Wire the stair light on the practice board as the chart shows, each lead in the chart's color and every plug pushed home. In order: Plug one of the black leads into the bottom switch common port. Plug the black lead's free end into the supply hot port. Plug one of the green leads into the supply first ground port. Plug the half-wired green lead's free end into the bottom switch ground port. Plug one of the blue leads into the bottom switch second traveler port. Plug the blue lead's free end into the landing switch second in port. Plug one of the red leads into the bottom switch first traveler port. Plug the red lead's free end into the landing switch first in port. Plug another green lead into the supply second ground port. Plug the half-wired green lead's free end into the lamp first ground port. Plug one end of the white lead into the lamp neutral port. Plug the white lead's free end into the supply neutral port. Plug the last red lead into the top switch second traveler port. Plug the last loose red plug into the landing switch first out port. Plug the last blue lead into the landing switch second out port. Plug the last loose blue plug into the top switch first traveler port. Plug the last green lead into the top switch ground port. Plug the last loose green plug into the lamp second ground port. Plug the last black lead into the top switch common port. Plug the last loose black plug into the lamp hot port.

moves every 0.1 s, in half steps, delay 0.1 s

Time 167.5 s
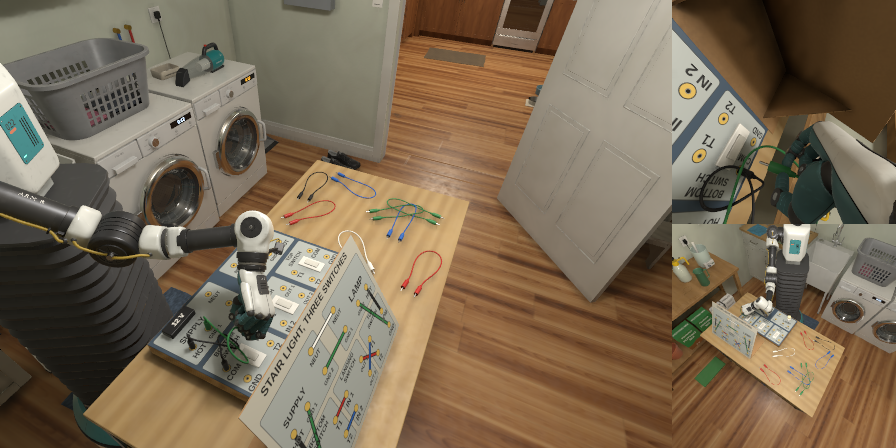C542 R456675356444570456571514431001t518535606i518557608m507545562r490543555l478542551e387646395

R470496523 B512489500
R473496522 B512490500
R475496519 B512490500
R475496522 B512490500
R478496519 B510491499
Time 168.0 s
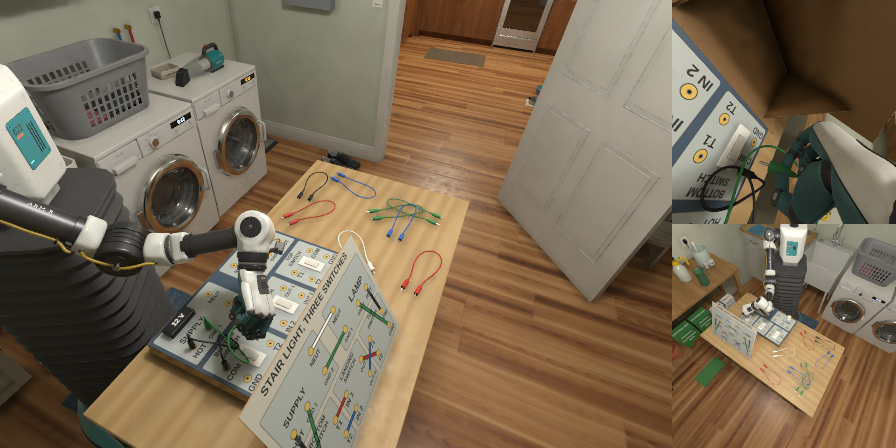C542 R456675356444570456571514431001t518535606i518557608m507545562r490543555l478542551e388652393

R476498517 B509491499
R479496517 B509492500
R480496515 B508493500
R487496513 B507494500
R488496511 B505495500
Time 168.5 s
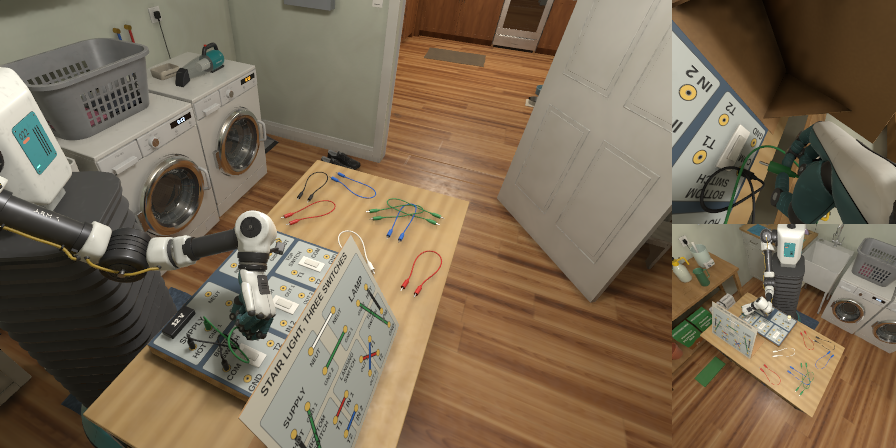C542 R456675355444570456571514431001t518535606i518557608m507545562r490543555l478542551e389656392

R489496509 B504496500
R490496508 B503497500
hold
hold
hold
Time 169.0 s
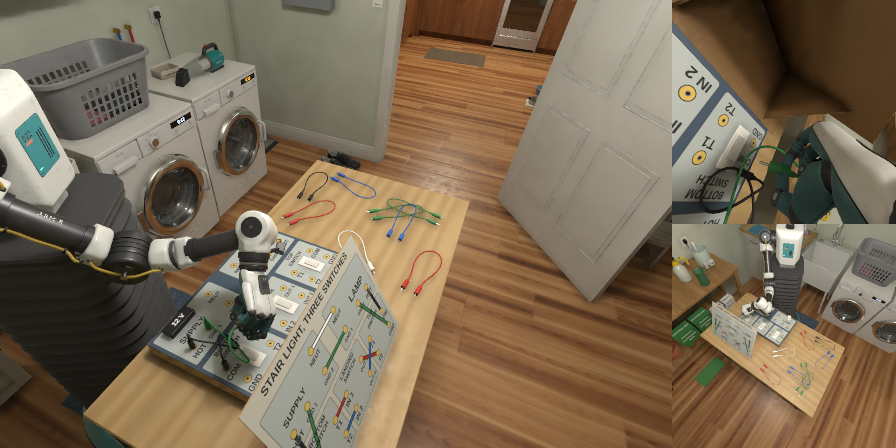C542 R456675355443570456571514431001t518535606i518557608m507545562r490543555l478542551e390657392

R502470501496504495500
R507442497492508487500
R509414484483514486500
R505406472475518490500
R499436456471516504500
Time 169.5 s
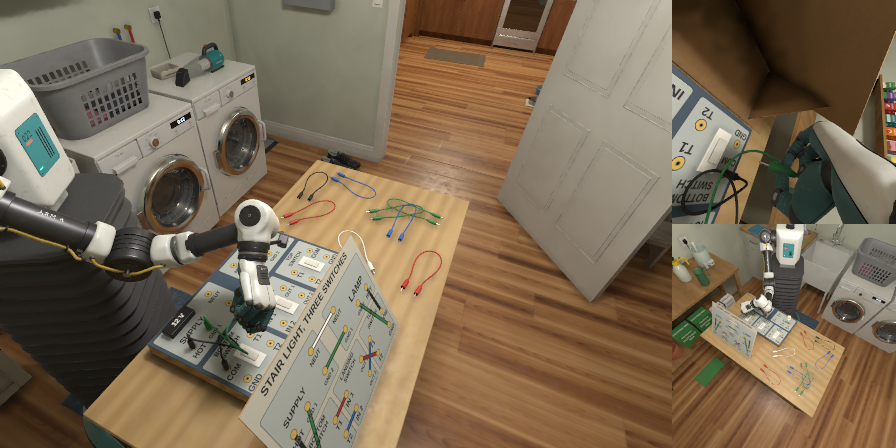C542 R458665354446571455567505426001t518535606i518557608m507545562r490543555l478542551e393654392

R494482445470514518500
R495542448477510526500t501511494i502490495
R497584459486508527500t501509496i502492496
R496600478495504521500
R496594492499502512500t502511494i502490494
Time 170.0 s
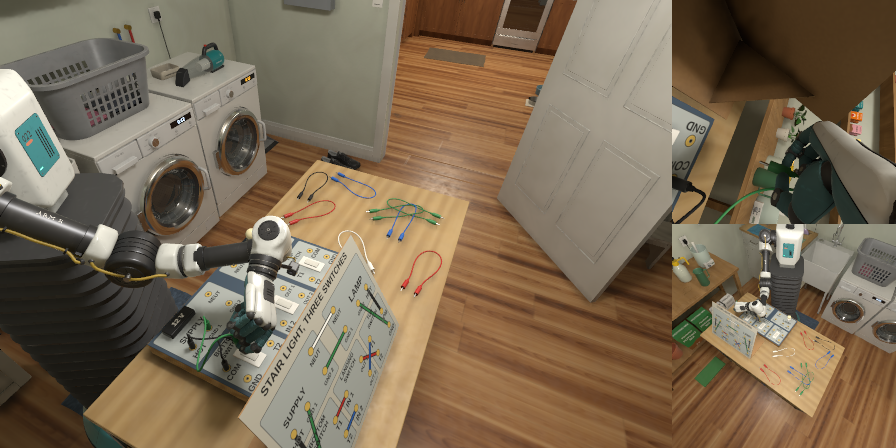C542 R457666341431551448559497419001t518535606i519557608m507545562r490543555l478542551e398650384

R496568499t502513493i502488493
R497542501t502515492i502487492
R499518502503500499500t502516491i503485491
Rt501512493i502489494
Rt501508496i502492496
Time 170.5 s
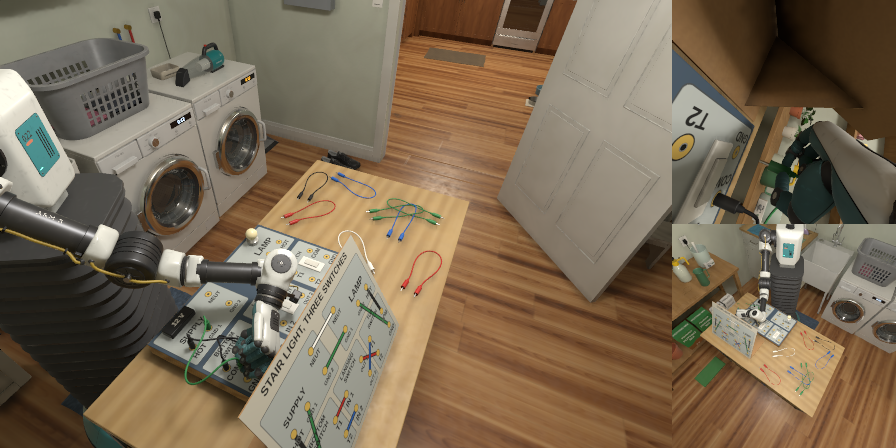C542 R457682340428547449558500418000t519536606i518557608m507545562r490543555l478542551e399649384

hold
R496500502
R497516505
R498532506498500499500
R498530506
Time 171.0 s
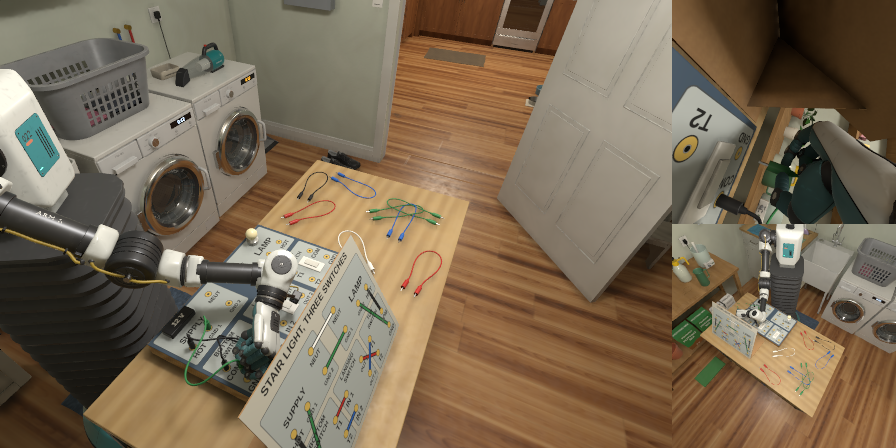C542 R457684340428547449558501418001t519535606i519557608m507545562r490543555l478542551e399649384

R498520503
R499508502
hold
hold
hold
R499496502
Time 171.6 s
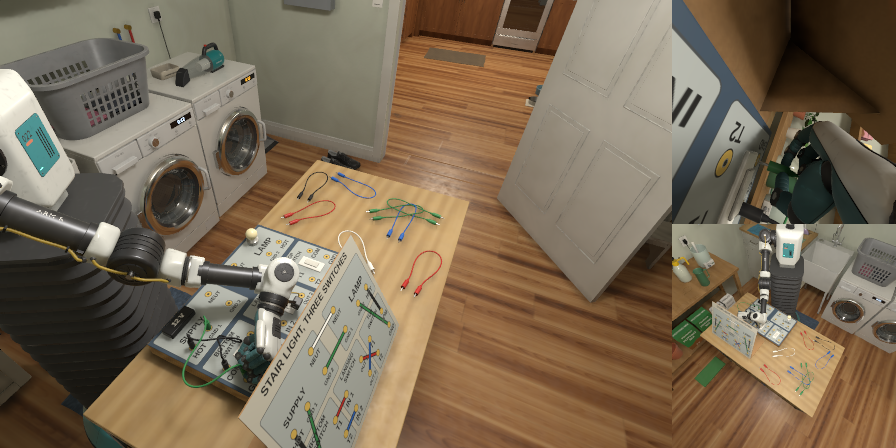C542 R457690340428547449558500418001t519535606i519557608m507545562r490543555l478542551e400648384

R499498502i500493496
R499500502t500507496
R499502502
R499502502i501493497
R499502502501500498500t501507497i501494497
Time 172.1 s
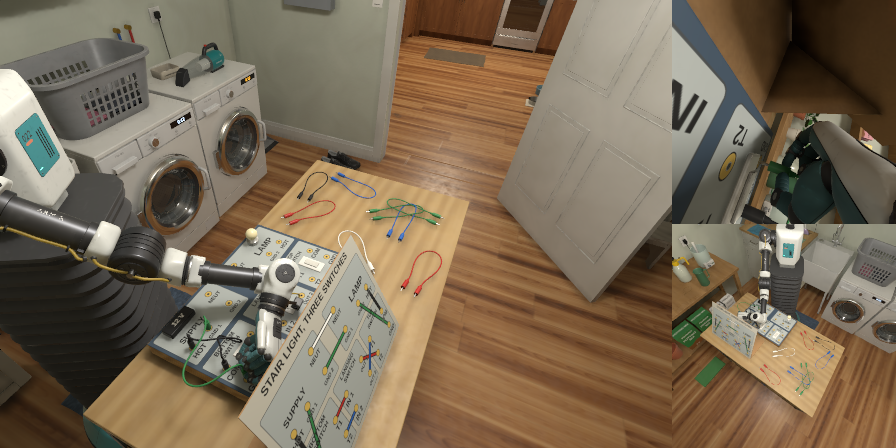C542 R458691340428547449558500418001t518535606i518557608m507545562r490543555l478542551e401647384

R498500503506500492500
R497500505510500485500
hold
R498498503502500497500t501508496i501492496
Rt501509495i502491495
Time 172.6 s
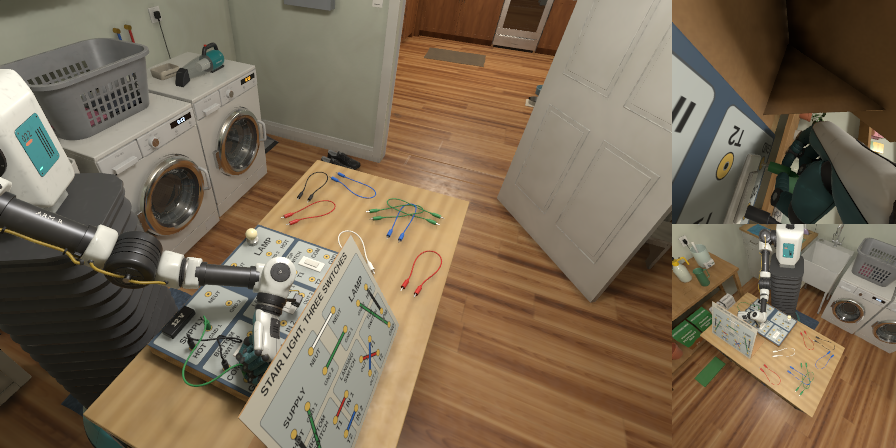C542 R458691341431554452558500418001t518535606i518557608m507545562r490543555l478542551e398650384

Rt501511494i502490494
Rt502512494i503488493
Rt502514493i503487492r500500501
R496502502t502519489i502481487m500500501
R497508505t502519488i499479485
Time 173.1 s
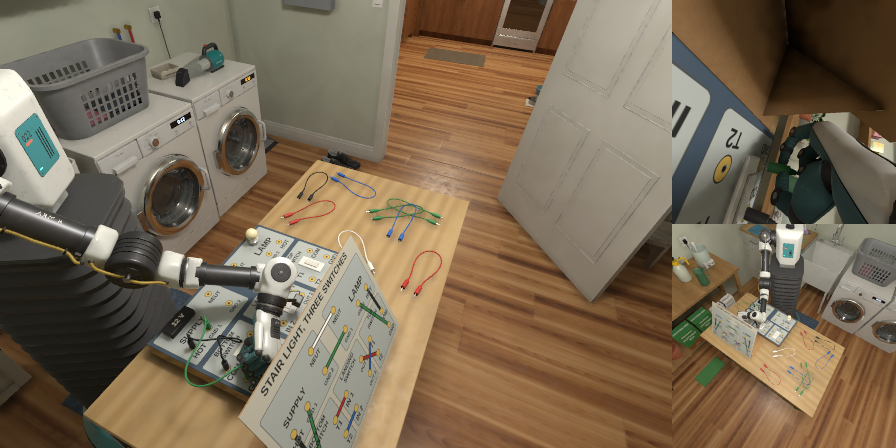C542 R458692341431555452557500418000t518536606i521558609m507545562r490543556l478542551e399650384

R498510503t504518490i503481488
R496512502t505519488i505480486
R496514502
R496516502
R496520502
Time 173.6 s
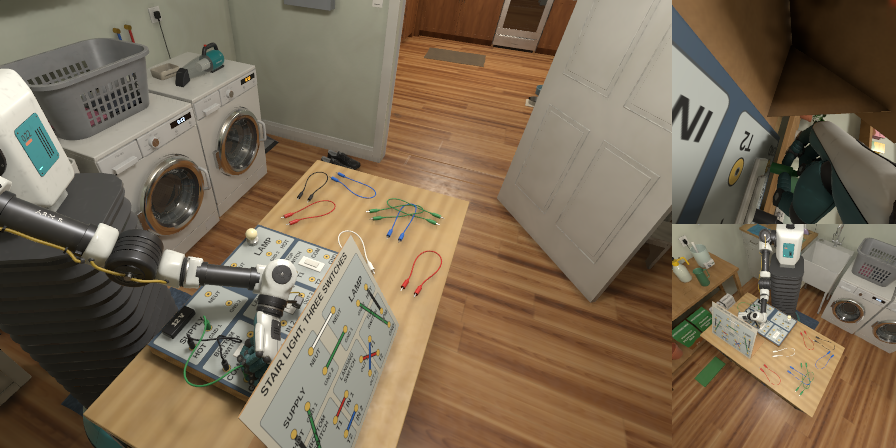C542 R458694341432555452557499418000t516536605i518558609m507545563r490543556l478542551e399649384

R493522503
R493520503
hold
R496514502t504519488
hold
hold
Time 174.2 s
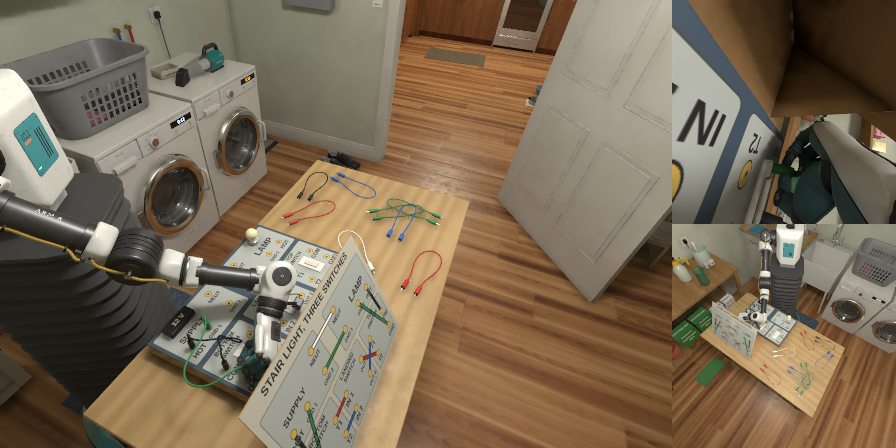C542 R458695341432555452557499418000t515536605i518558609m507545563r490543556l478542551e400648384

hold
R496504502
R495498504
R495494504
R496492502
R495492504
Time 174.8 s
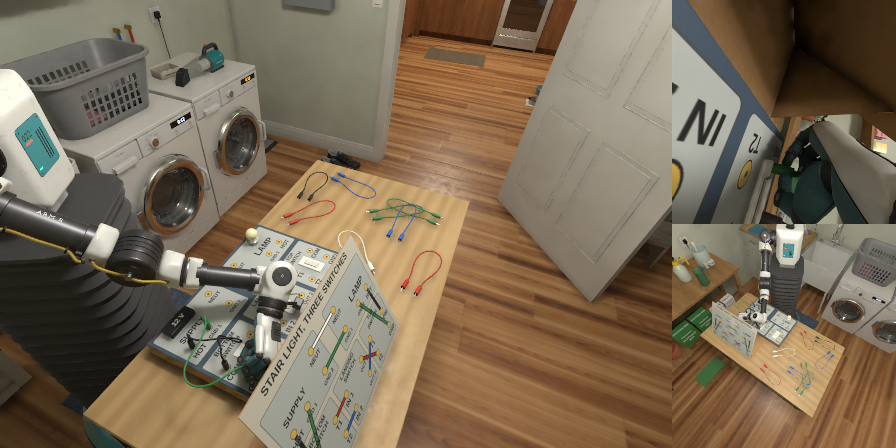C542 R458695341432555452557500418000t515536605i518558609m507545563r490543556l478542551e399649384

Rt504516491i504483489m500500499r500501499
Rt502512494i503486492
Rt502514492i503485490
Rt502511494i503487493
Rt501504498i501495498
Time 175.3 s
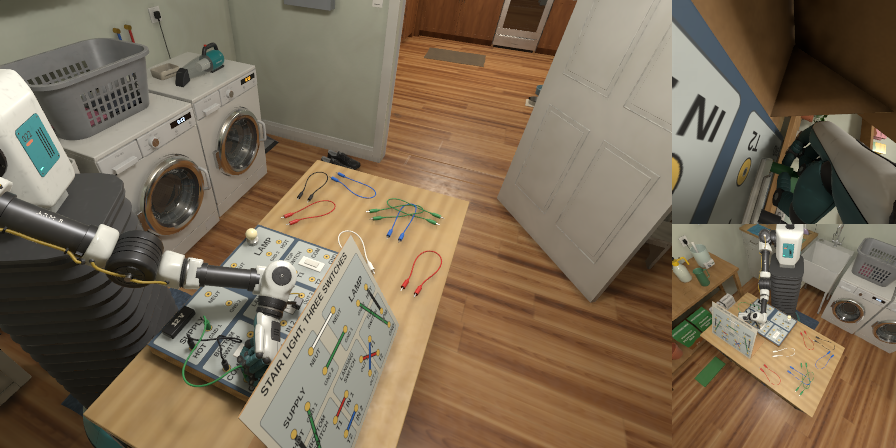C542 R458695341431554452558500418000t517536606i518558609m507545562r490544556l478542551e399649384

Rt500499500i499501500
Rt500497500i500503500
Rt500495500i499505499
Rt500492502i499506499m500499505r500500503l500499504
R497496501t500496501i499504499m500499506r500498506l500499503
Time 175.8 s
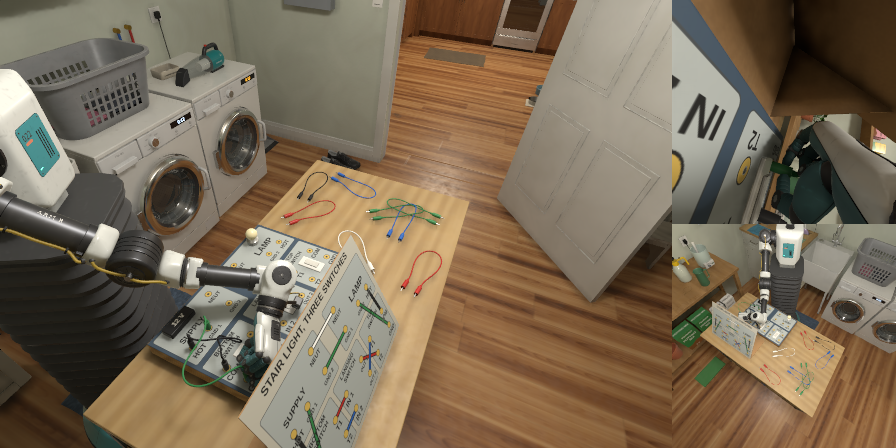C542 R458695341431554452558500418005t517533606i518562609m507545562r490544556l478542551e399649385

Rt501499500i500501499m500500506r500497507l501498505
Rm500500506r500499504l500500503
Rm500500505r500500502l500501503
Rm500499504r500500502l500500503
Rl500500502
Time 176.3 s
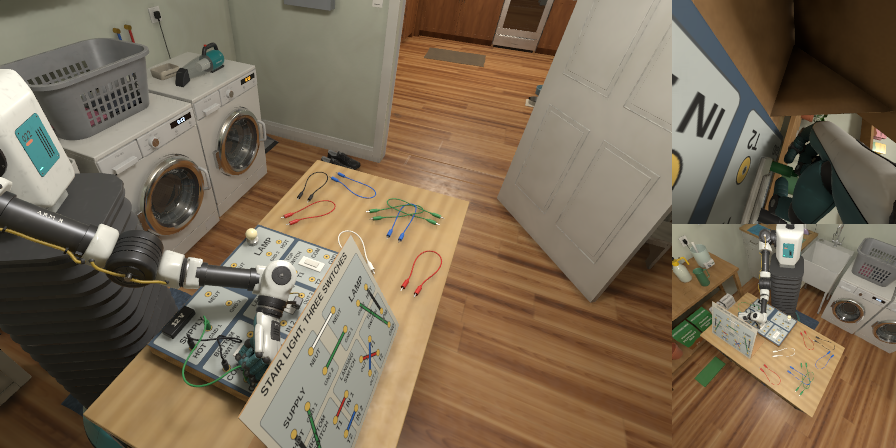C542 R458695341431554452558500418010t517530606i518565607m507544572r490542563l478540556e399649384

R499494502m500500502r500500502
R505490506r500499501l501499501
R515482513r500499501
R522468520r500499501
R526452523
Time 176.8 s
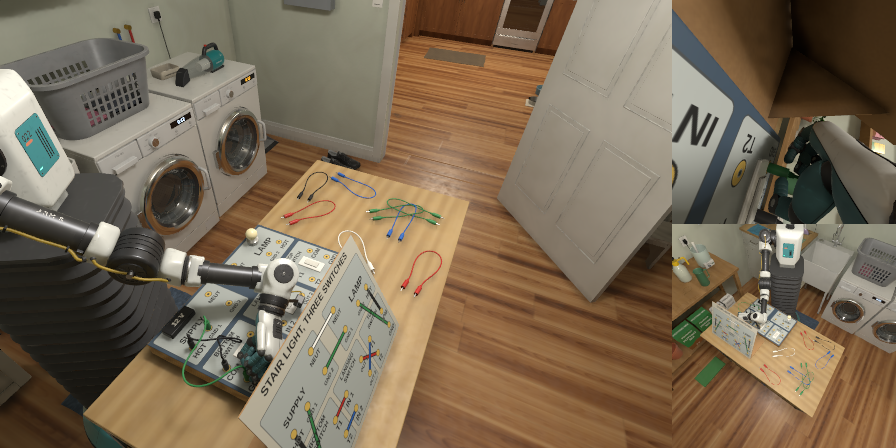C542 R459693342431554452557500418009t518530606i518565607m507544574r490540565l479539559e401647385

R521434519
R516418516
R510408514503496499500
R506398519506492499500
R497412537511490495500
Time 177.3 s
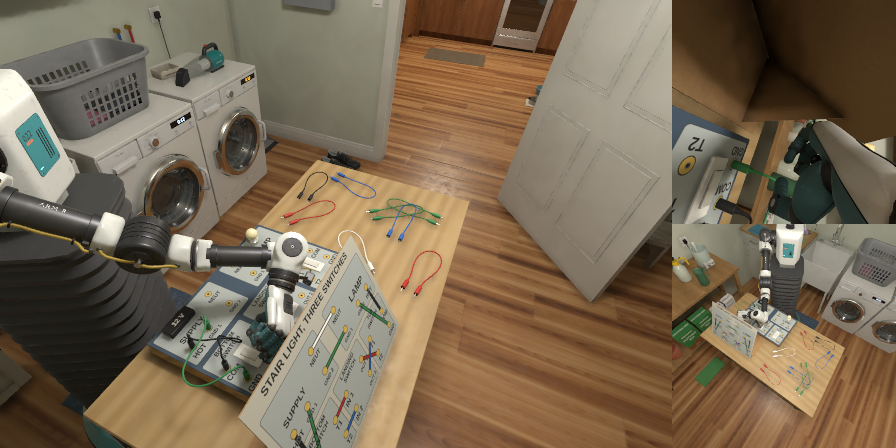C542 R465675347432555451559500419009t518530606i518565607m507544574r490540566l479539559e404642388

R488430560515486493500
R478466582520484489500
R473500593527486489500
R471532582534488497500
R473548564538486502500
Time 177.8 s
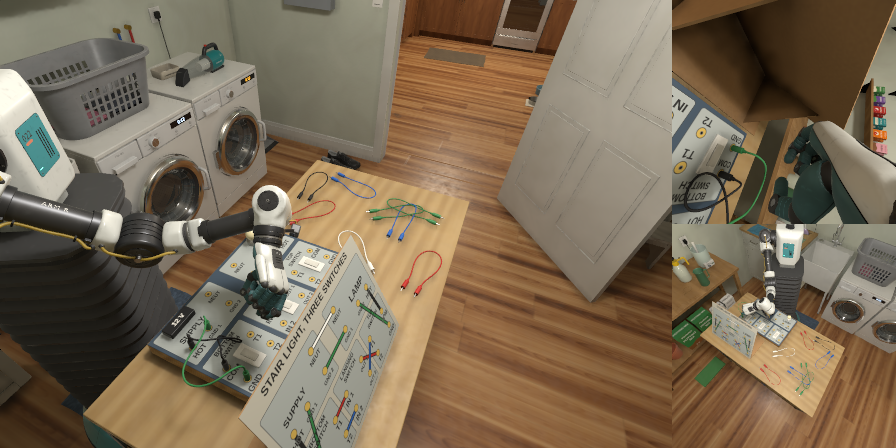C542 R462663363443568454569508428009t518530606i518565607m507544574r490540566l479539559e397648397

R481546535535486505500
R488534518530490506500
R493516507515496503500
R498504503504498501500
hold
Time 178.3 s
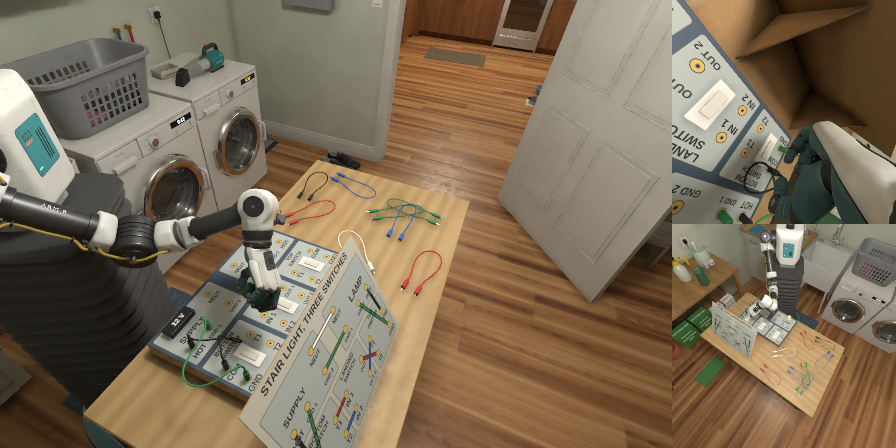C542 R458674373444577468575529440009t518530606i518565607m507544574r490540566l479539559e392652400

R498496503
hold
hold
B502502503
B506509514
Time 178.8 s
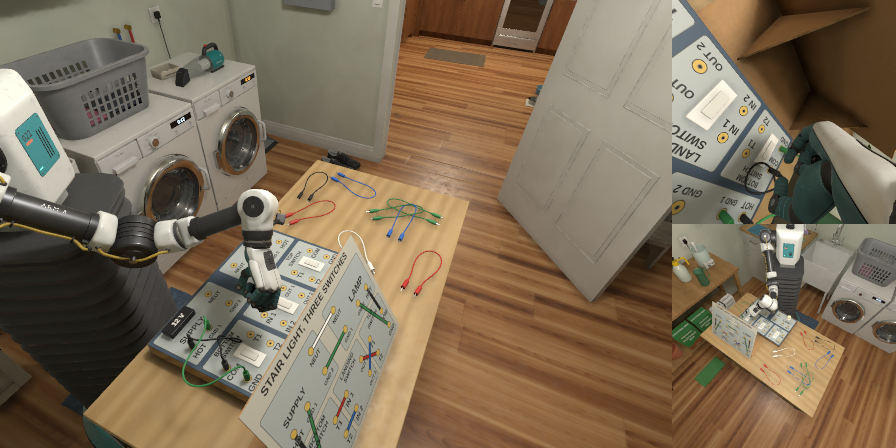C542 R458674373445577468575529440009t518530606i518565607m507544574r490540566l479539559e392653400

B511519528
B516529542
B521538554
B524545563
B526549570
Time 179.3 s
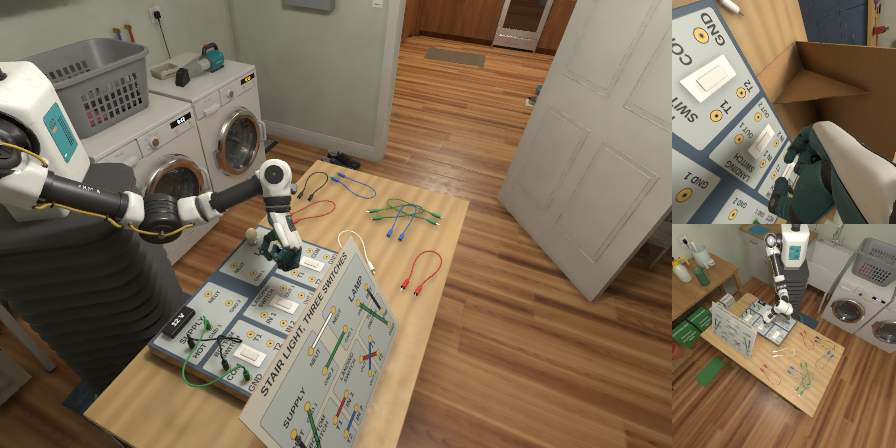C542 R470674407450577460583529452009t518530606i518565607m507544574r490540566l479539559e399652421

B527551572
B527551572
B525548569
B523543562
B520537553
